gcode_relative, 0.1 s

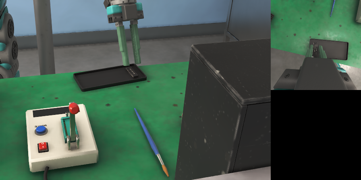R 343 343 822, 42 7 -91, 15 -99 0, 20. Camera 1191 101 1269, -82 25 -52, 26 96 4

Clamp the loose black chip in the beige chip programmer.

G91 G1 X-0.5 Y0.6 Z-4.4
